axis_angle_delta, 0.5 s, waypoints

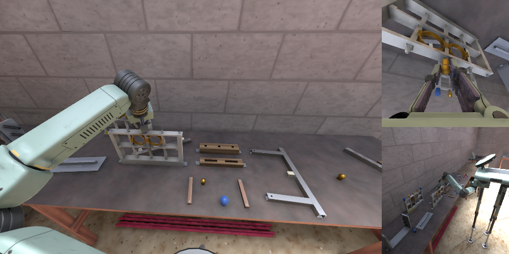R 691 247 245, 47 25 -85, -48 87 -1, 20. Base. Head 4 35. Camera 244 6 559, 82 6 -57, 7 -100 0

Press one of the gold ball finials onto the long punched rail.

position: 0.3 0.1 -1.4; rotation: -0.13 0.99 0.02 0.2; gripper: 0.0
base: 0.0 0.0 0.0
